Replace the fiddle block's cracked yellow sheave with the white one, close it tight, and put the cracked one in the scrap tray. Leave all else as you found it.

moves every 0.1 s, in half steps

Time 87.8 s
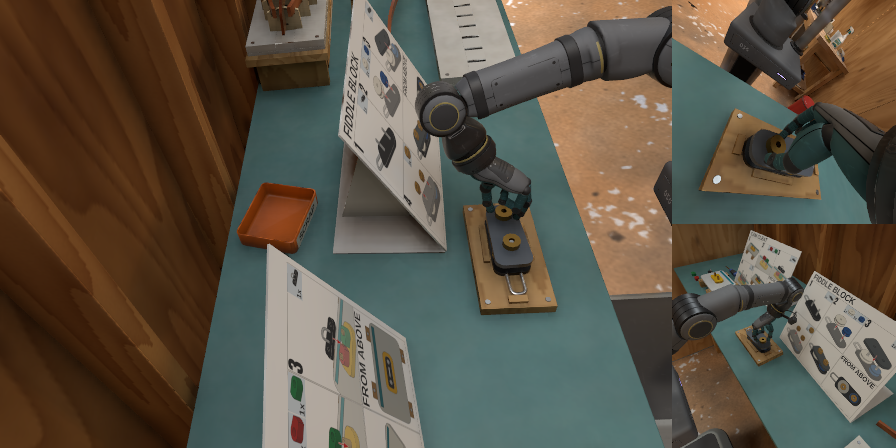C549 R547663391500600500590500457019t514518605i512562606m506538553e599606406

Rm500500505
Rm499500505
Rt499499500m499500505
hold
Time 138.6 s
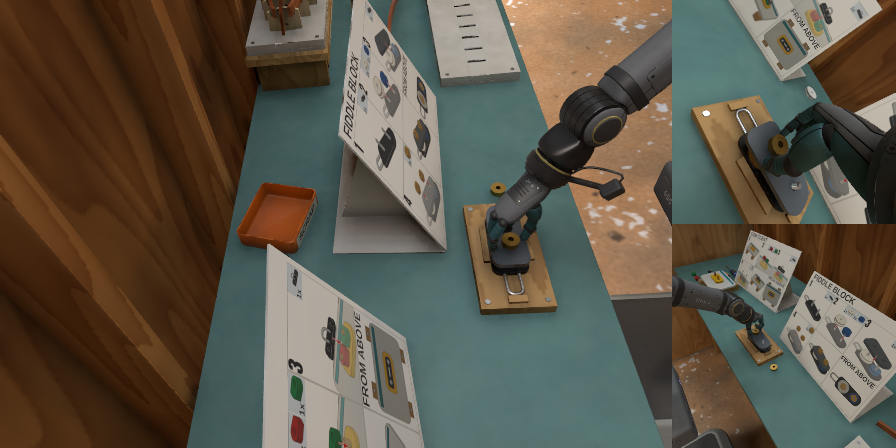C549 R547664377502600500404502472024t513514604i513565605m505537562e635576405

R498490500501590504500
R499492502501596504500
R497494503501614504500
R497496503503636503500
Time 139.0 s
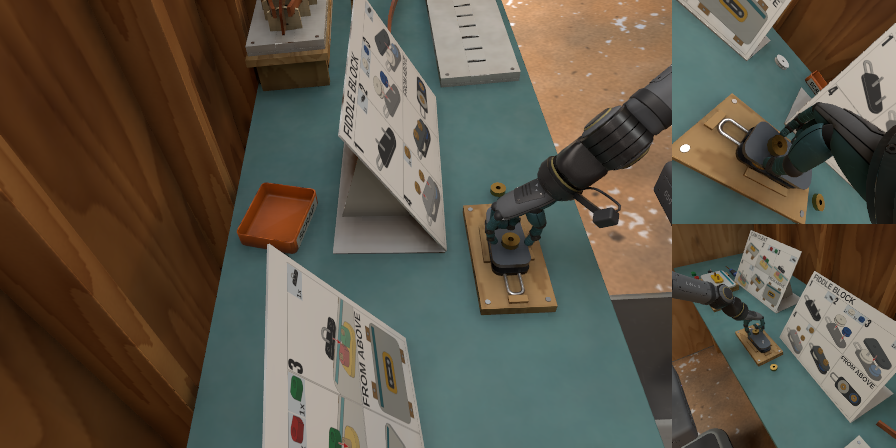C549 R547664377502600499403502522024t513514604i513565605m505537562e636576397

R497496503503652503500
R499496502505660503500
R500496500504662501500
R504498499504664499500
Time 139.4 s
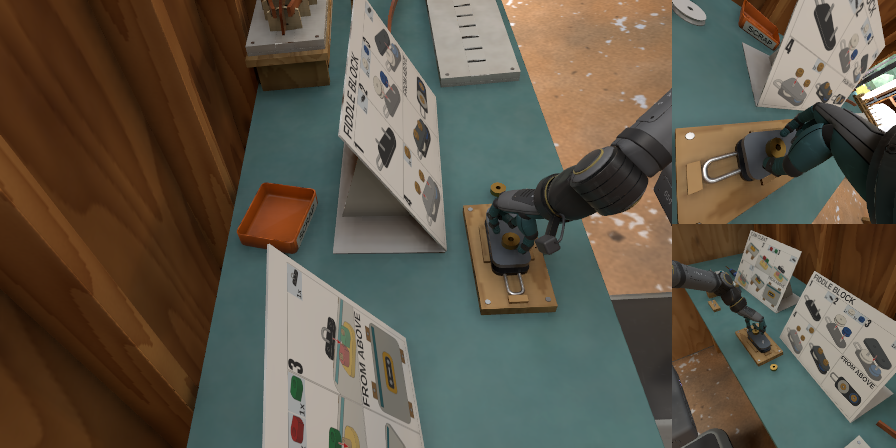C549 R547663377500600499450501587024t513514604i513565605m505537562e625582389

R503500497502662500500
R505500497501662498500e400596466
R503500497501662498500
R503500497501650498500
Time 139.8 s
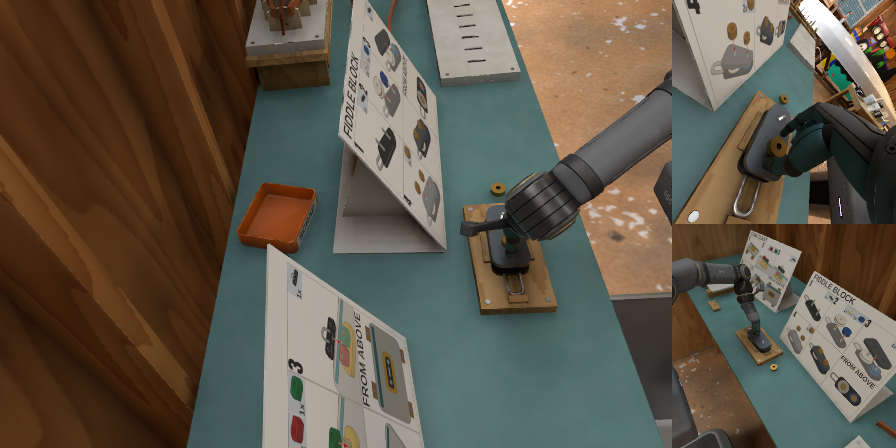C549 R547663377499600499535501594024t513514604i513565605m505537562e610595383

R502500500501608498500
hold
R502500500500524498500
hold
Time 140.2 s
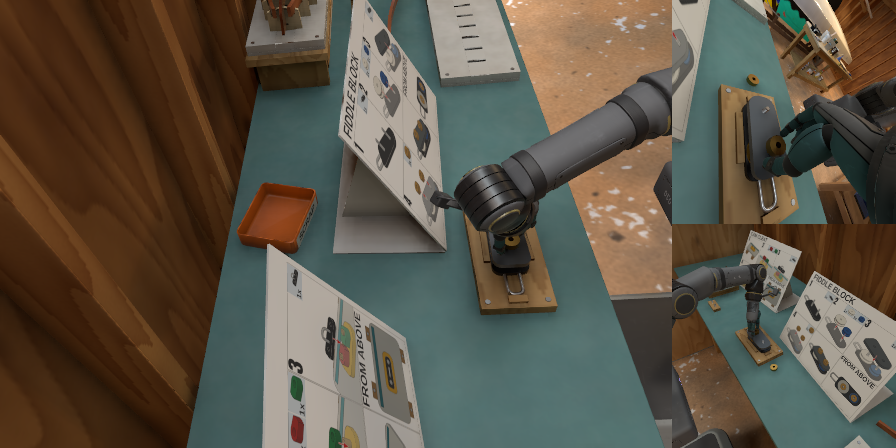C549 R547663377500600500573500568024t513514604i513565605m505537562e603604383

hold
R500498502500502500500
R499498502500508500500
R499498502500514500500t499502500i500498500
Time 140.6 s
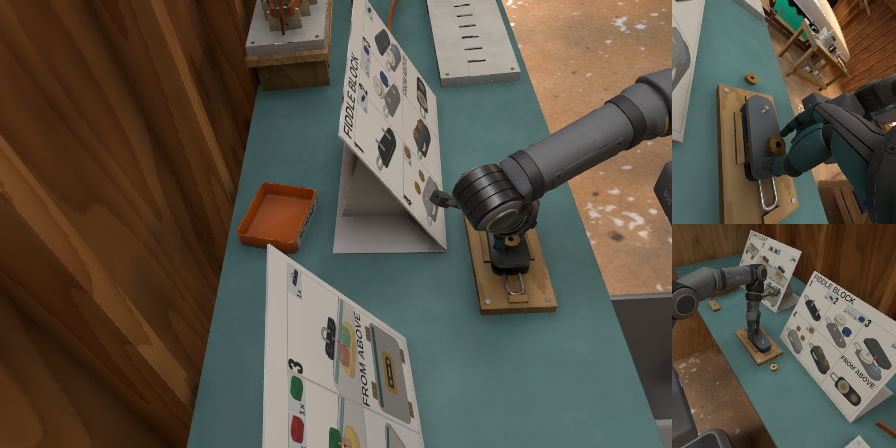C549 R547663377500600500575500566024t513514604i513565605m505537562e603605383

R499500502500514500500t499505500i500495500
hold
Rt500504500i500496500
Rt500503500i500496500
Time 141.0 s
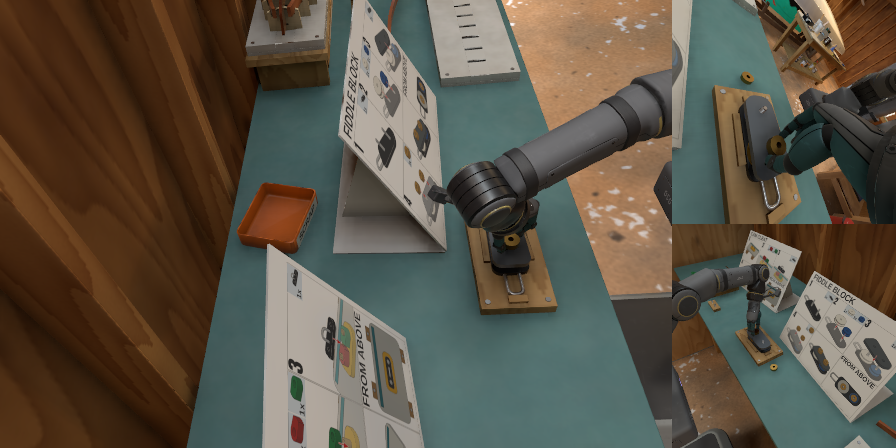C549 R547663377500600500579500561017t513519604i513560605m505537562e602606383

Rt500503500i500496500
Rt500503500i500496500
Rt500504500i500500501
Ri500501500
Rt500501500i500496499
Rt501506499i501491498m500500499
Rt501510497i502487497m500500497
R500498500500492500500t501512497i502488497
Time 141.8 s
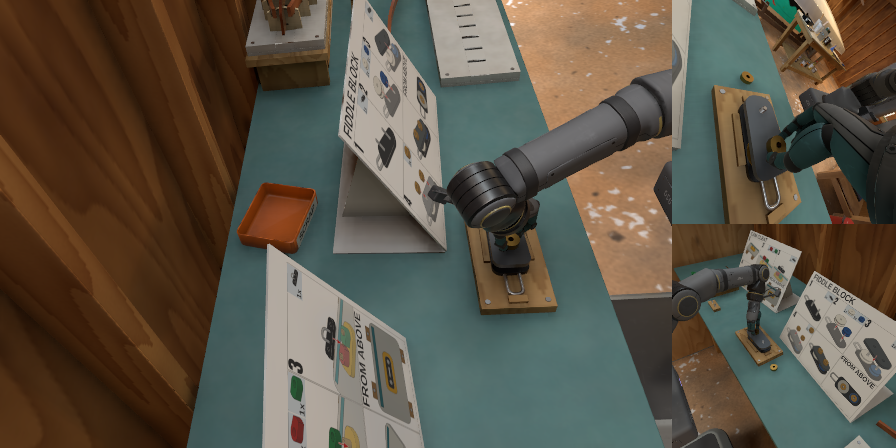C549 R547663377500600500579500561012t513522604i513556605m505537560e602606383

R500498500498452500500t501512497i502487497m500500497
R500498502498404500500m500500497
R499498502500364500500e569410503
R499498502500344500500m500500497
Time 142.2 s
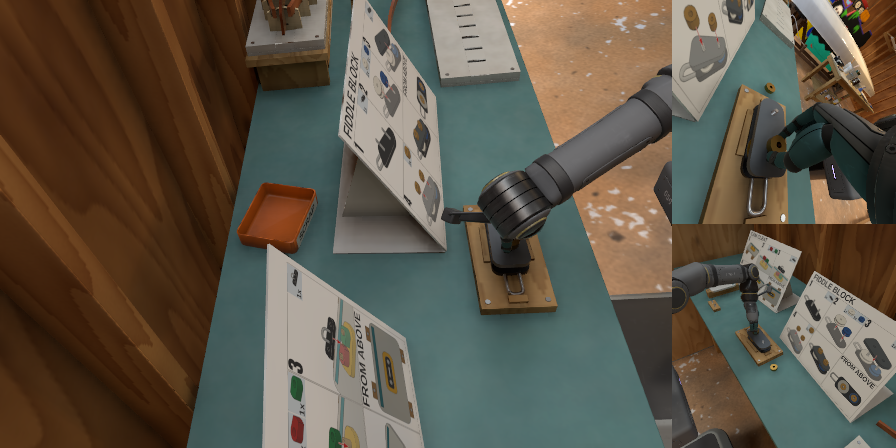C549 R547663377500600499542501591011t513523604i513556606m506537557e607599382

R498498500502336501500
R498498500500336502500
R498498500500336502500m500500498
R500498500500336500500
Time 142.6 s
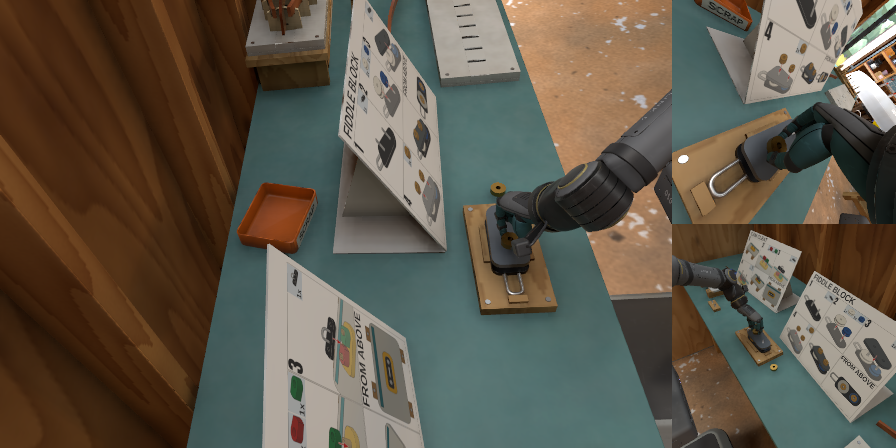C549 R547663377500600499456500590012t512522604i513556606m506537555e621584387

R500500500500336500500
R501500498500338500500m500501498
R501500498500360502500
R501500498499382502500
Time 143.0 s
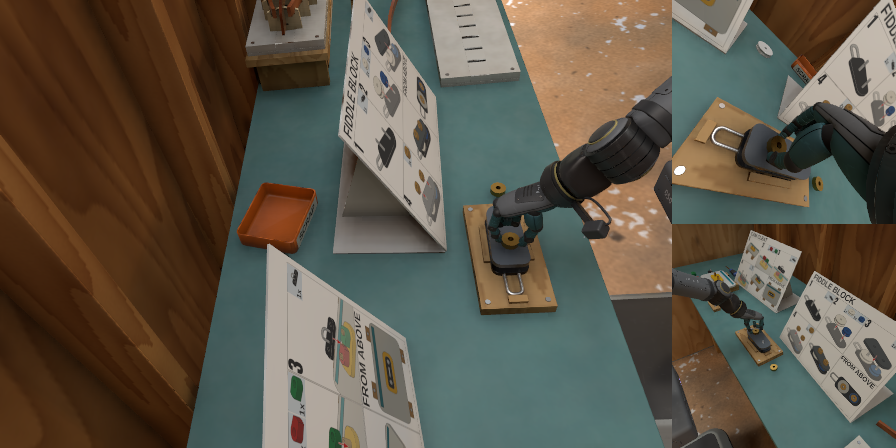C549 R547663377501600500407501536012t513522604i513556606m506538553e635576395

R500498498499402502500
R500498498498412500500
R498500499500416502500
R496500501500416502500e480510569
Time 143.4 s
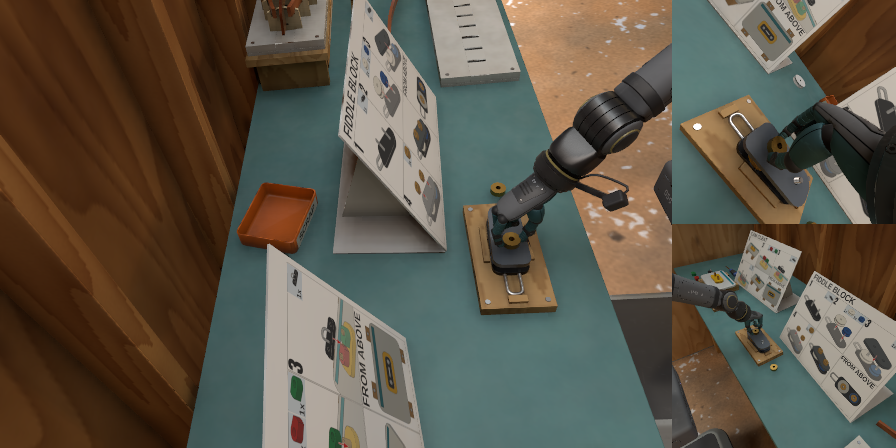C549 R547663377501600500402501480012t512522604i513556606m506538552e637575401

R496500499500416502500
R498498499498408500500
R497498497498386500500
R497496497496362501500
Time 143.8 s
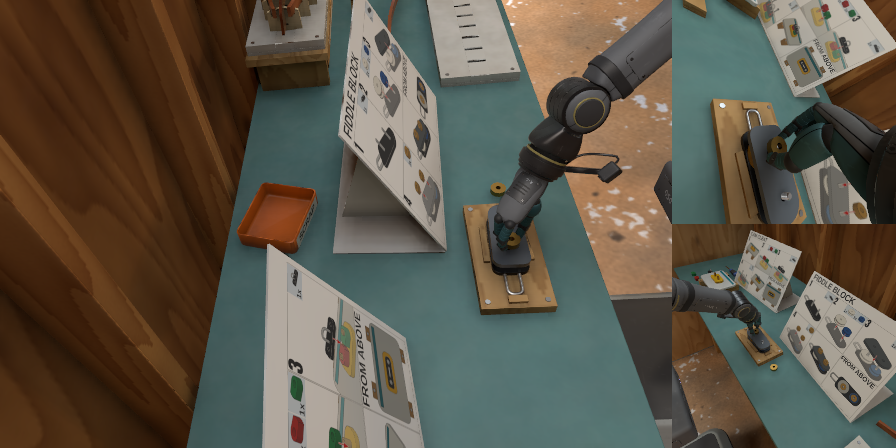C549 R547663376501600501425501434013t512521604i513555605m506538552e632579415

R498496499496344501500
R498496500496336501500t503513497i501490497
R500500502498334500500
R502502501500334500500
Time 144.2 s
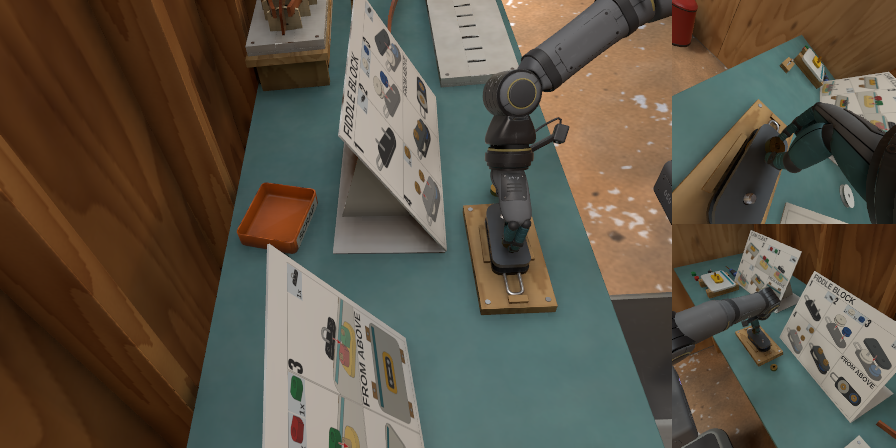C549 R547662376499600500501500400013t515521605i513554605m506538552e617595431

R503504503502334500500
R503504503501334498500
R503504503503334497500t499514496
R502504501503350497500
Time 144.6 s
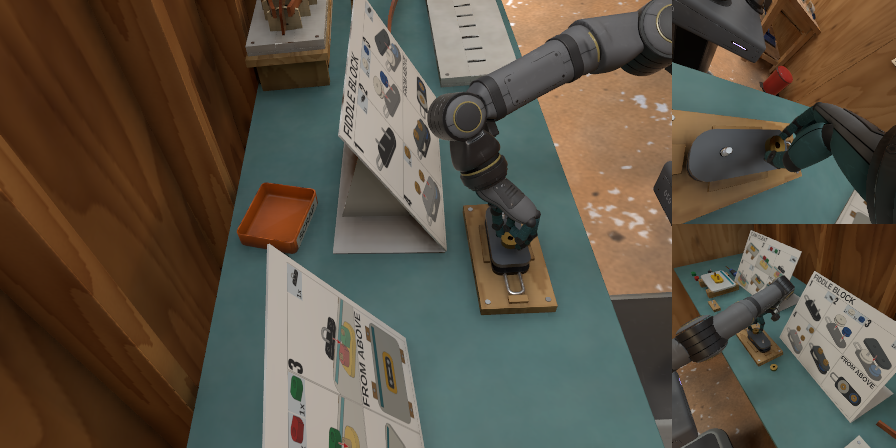C549 R547663376498600498578500438012t516522605i512555605m506538552e600611421

R504502501505394497500
Rt497512497
hold
R502500501504492499500
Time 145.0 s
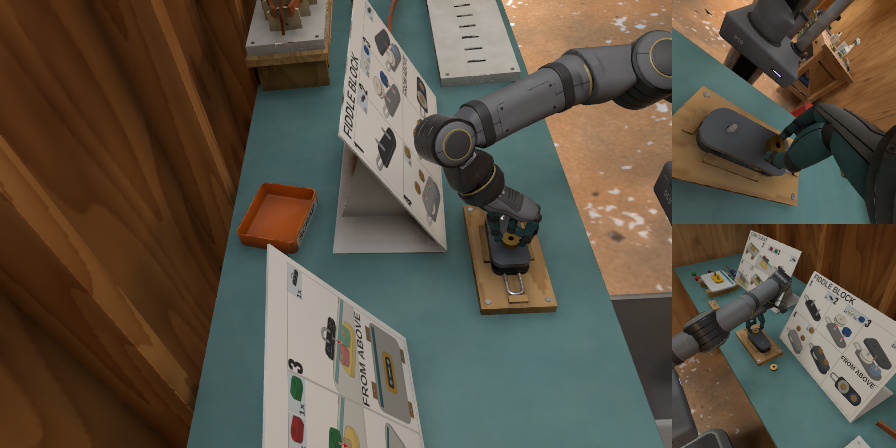C549 R547663377500600499595500468012t514522604i512556605m506538552e595617410

hold
hold
hold
Rt499511497i502490497
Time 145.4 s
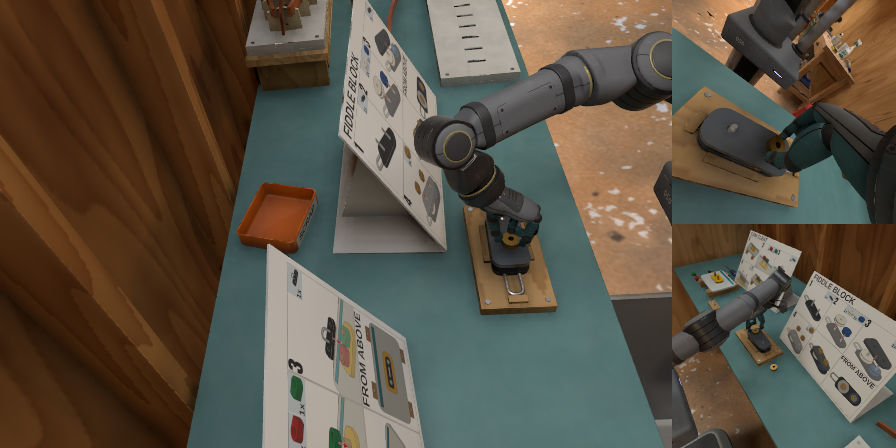C549 R547663377500600499595500469012t514522604i512556605m506538552e594617409

Rt500505499i501496499
Rt500499500i500501500
Rt500499500
Rt500498500i500502500
Rt500498500i500502500
Rt500496500i500505500
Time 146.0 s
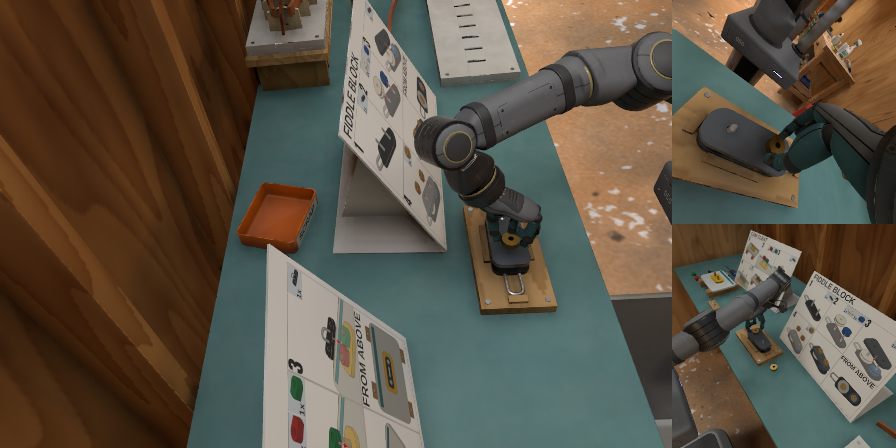C549 R547663376500600500595500469017t514519605i513558605m506538552e594617409

Rt499493500i500507500m500499504
Rt499495500m500499505
Rm500500506
Rm500500505
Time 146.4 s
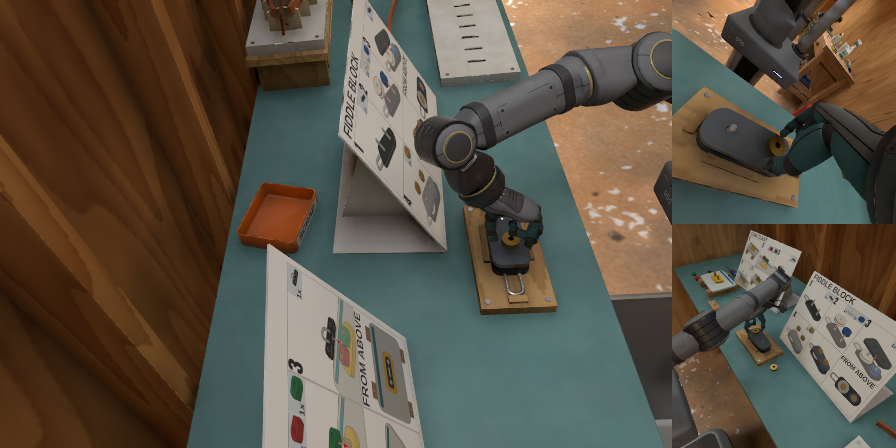C549 R547663376500600500595500469025t514514605i513565606m506537558e594617409

Rt499500500m500500505
R500500500500504500500
R498500500500540500500
R498500500500586500500
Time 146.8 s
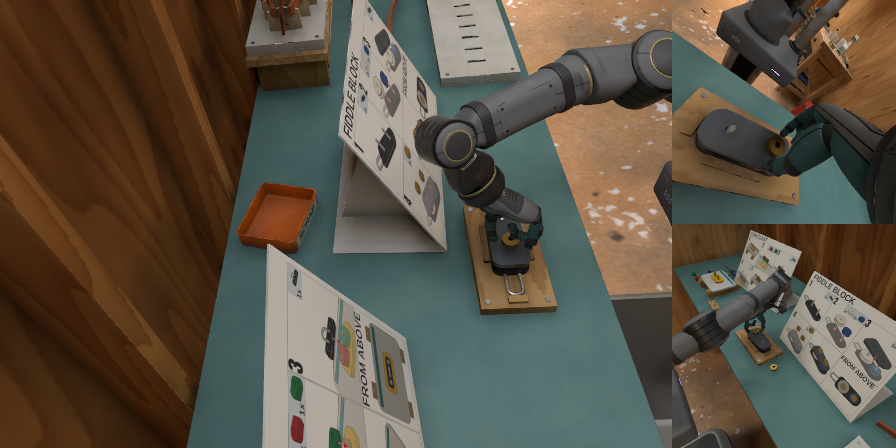C549 R547663376500600500592500461025t513514605i513565606m506537562e595617410

R498498500500628500500e553450610
R498496500498652500500
R498496500498660500500
R499496502498664499500
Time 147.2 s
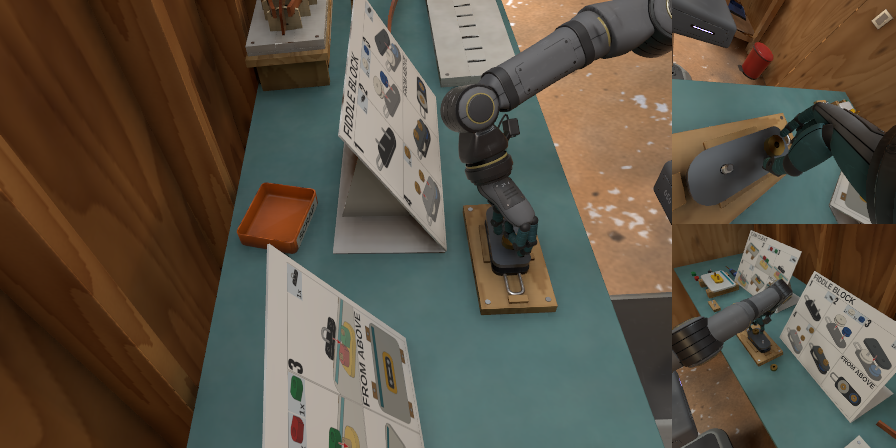C549 R547663376499600501538501408025t513514605i513565606m506537562e604607426

R499498502498664499500
R499500504496664499500
R499502504498664500500
R500504506498662500500
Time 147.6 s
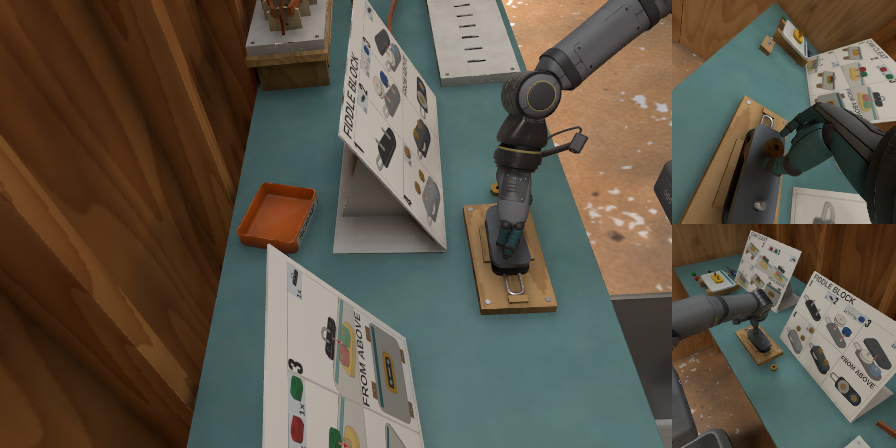C549 R546663376501600501454501411025t513514605i513565606m506537562e621590429

R500502506500646500500
R500500506499626502500
R500498506499608504500
R499494504499598504500
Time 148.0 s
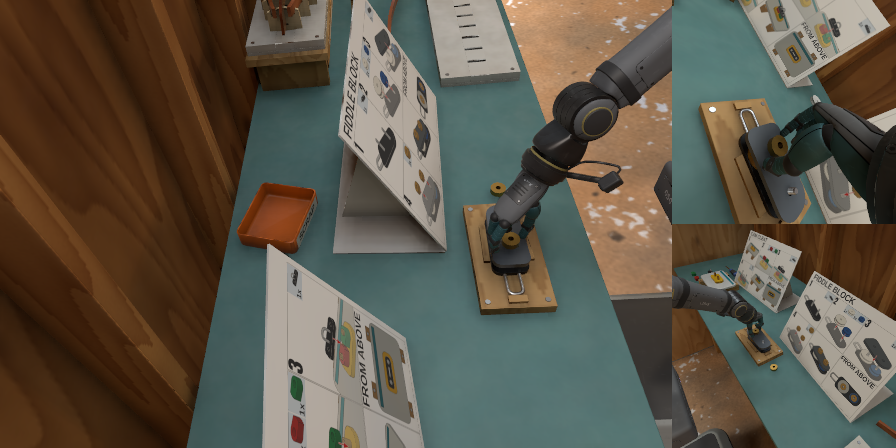C549 R547664377502600500408502461025t513514605i513565606m506537562e633577410

R499492502499592502500
R498490500499590502500
R499492502500590502500
R497492503503604503500
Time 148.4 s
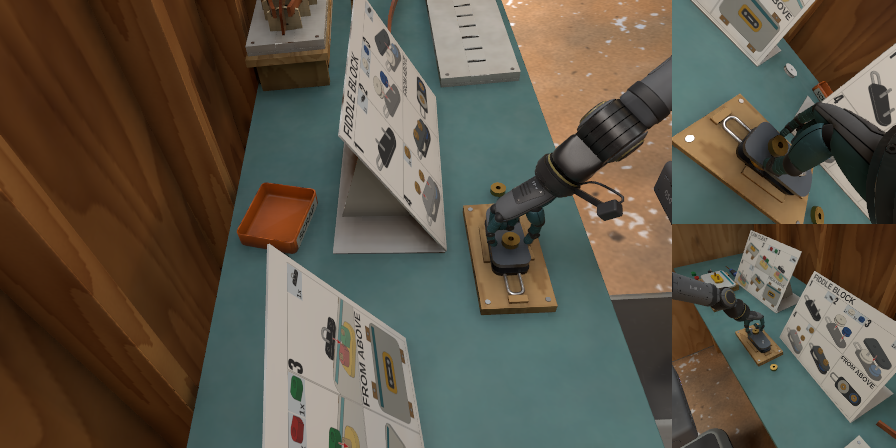C549 R547664377502600499400502508025t513514605i513565606m506537562e637575399

R497494503503624503500
R497494503503644503500
R497494503503656503500
R499496502504662501500e410554447
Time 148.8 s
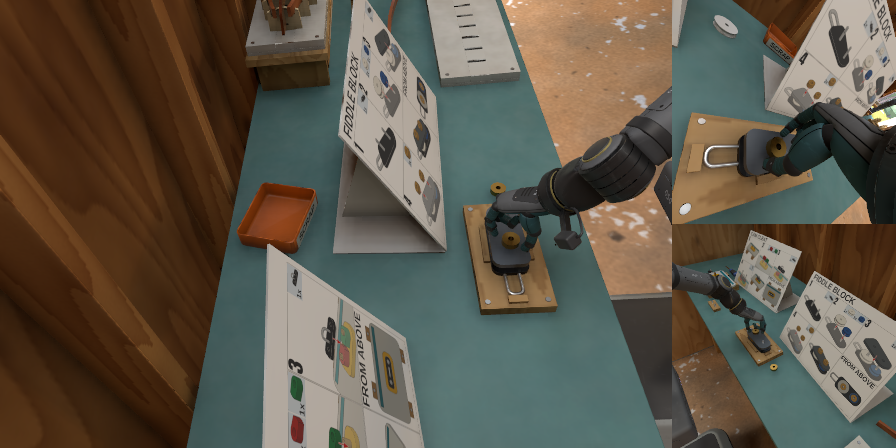C549 R547663377500600498432502574025t513514605i513565606m506537562e631578392

R502498500504664501500
R504500499504664499500
R505500497502664500500
R503500497501662498500
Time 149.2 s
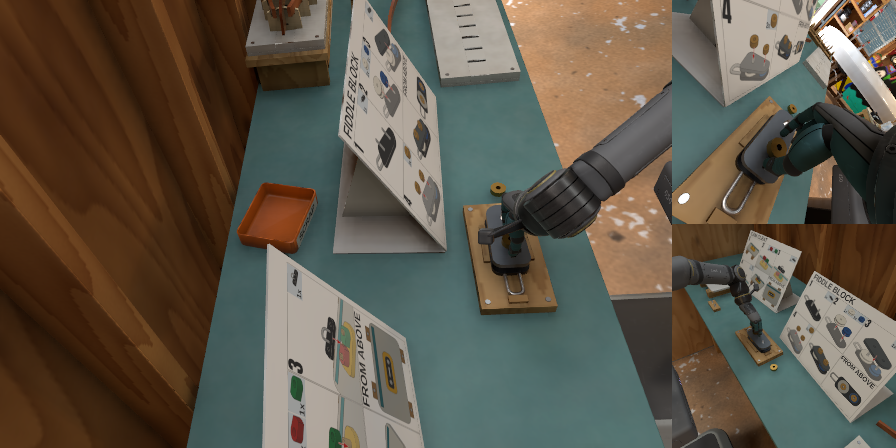C549 R547663377499600499514501599025t513514605i513565606m506537562e616589384

R503500497501662498500
R501500498501630496500
R502500500501584498500
hold
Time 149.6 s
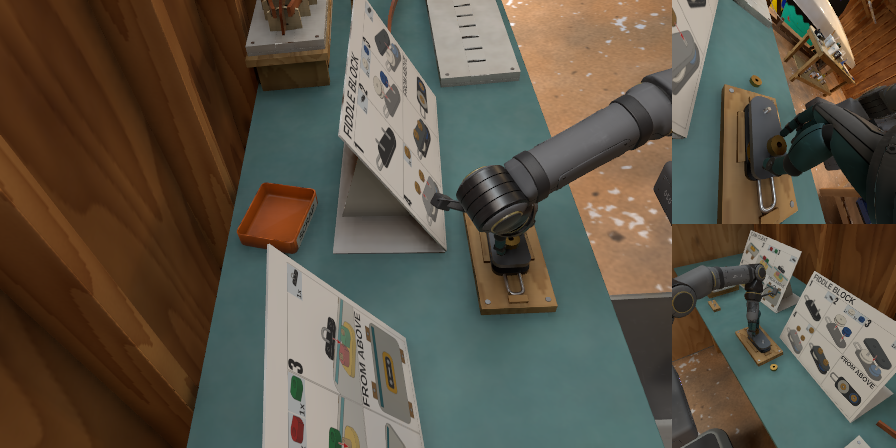C549 R547663377500600500572500569025t513514605i513565606m506537562e604603382

hold
hold
hold
R500498500500510500500
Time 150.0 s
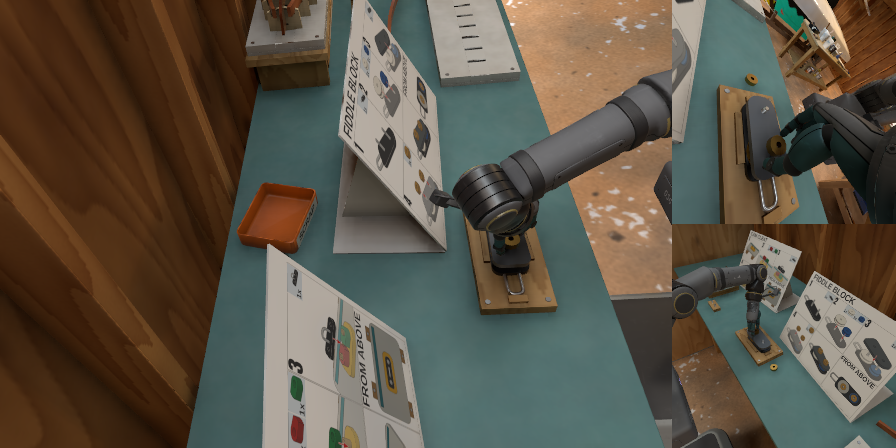C549 R547663377500600500574500567025t513514605i513565606m506537562e603605382

R500498500500520500500t500503500i500497500
Rt500506500i500494500
hold
Rt500505500i500494500
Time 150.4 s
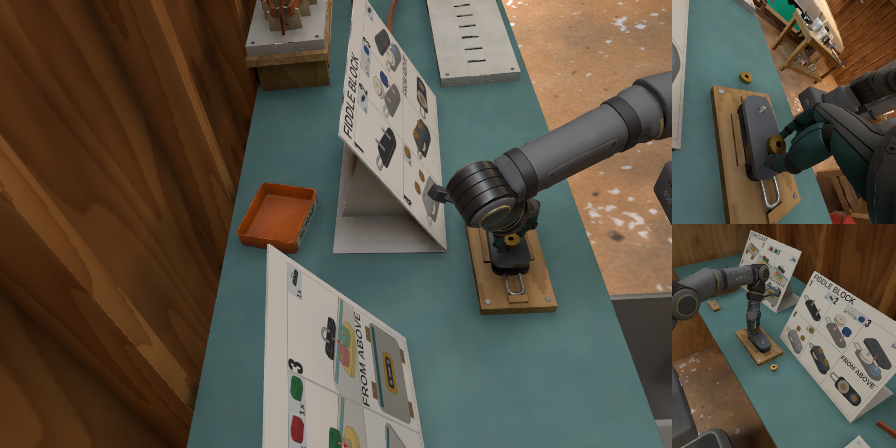C549 R547663376500600500580500560017t513519605i513560606m506537562e602606382

R500500502498502500500t500505500i500494500
Rt500505500i500494500
Rt500505500i500499500
Rt500502499i501496499
Rt500506498i501491497m500500499
Rt501510497i502486496m500500497
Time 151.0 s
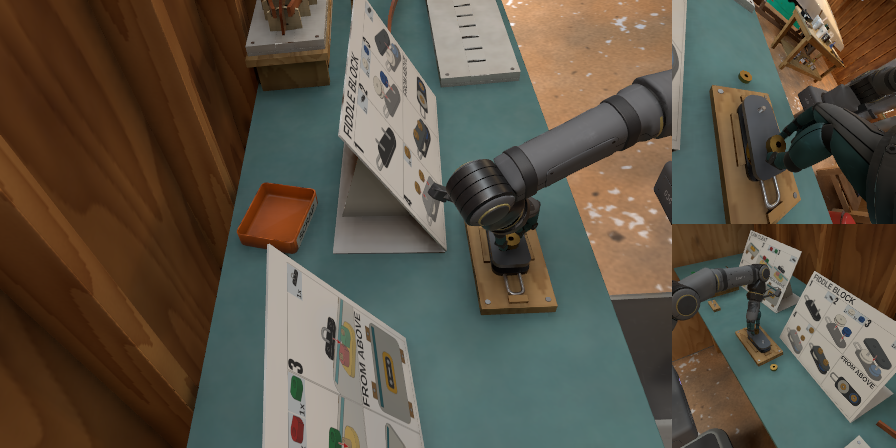C549 R547663376500600500580501560012t513522604i513557605m506537561e602606382

R500498502500492500500t501512497i502485496
R499498502500452500500m500500497
R499498502500406500500m500500497e542442495
R498498500500366500500i502487496
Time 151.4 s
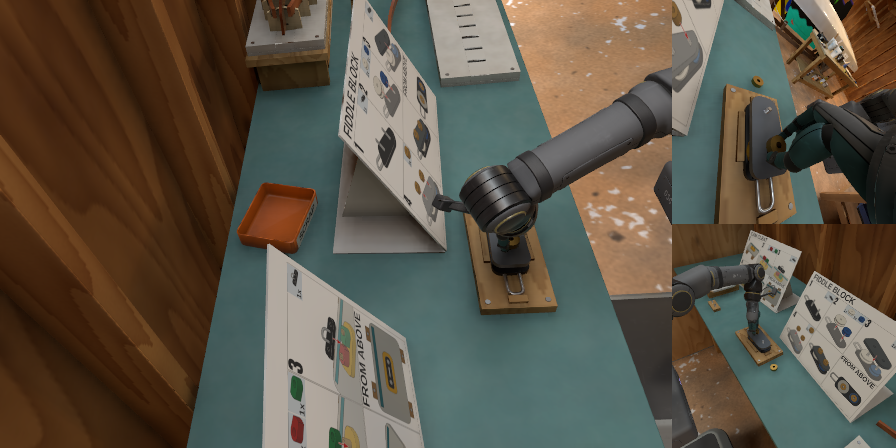C549 R547663377500600499568501573012t513522604i513556605m506537558e604603382

R498498500500346500500m500500497
R498498500502338501500
R498498500502336501500
R498498500500338502500m500500498
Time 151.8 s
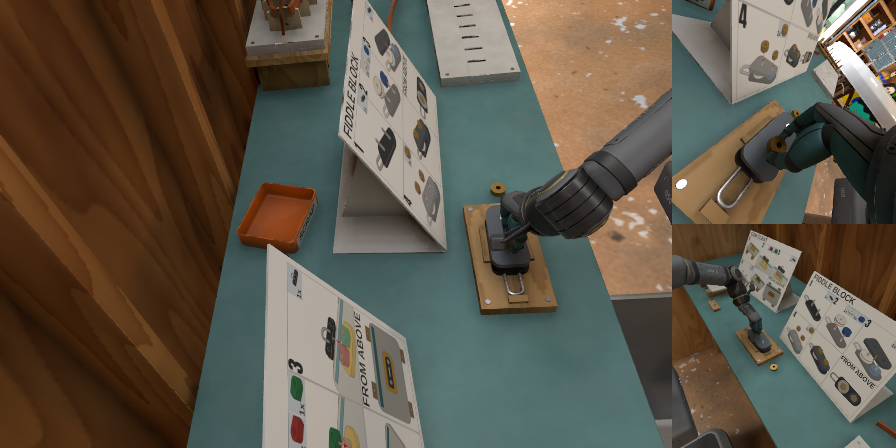C549 R547663377500600500491500600012t512522604i513556605m506537555e617588384

R498498499500338500500
R500498498500338500500
R500500498500342500500m500501498
R501500498500360502500
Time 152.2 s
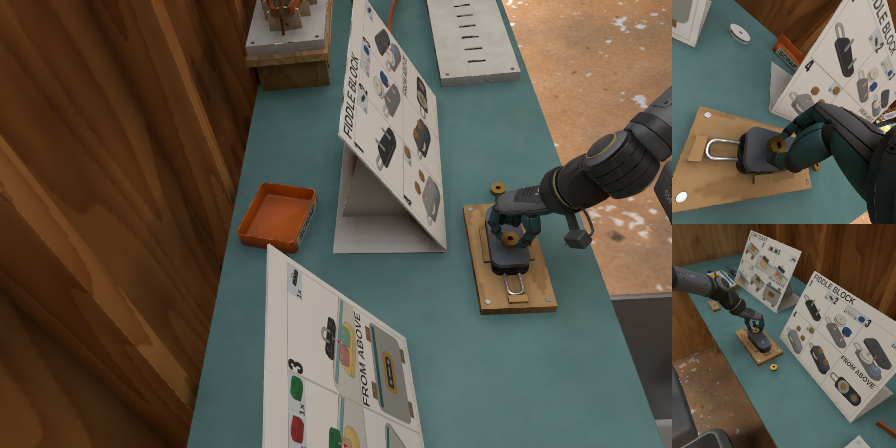C549 R547663377501600500413501549012t512522604i513556605m506538553e632578393

R501500498499382502500
R501498498499400502500
R500498498498410500500
R498498499500414502500
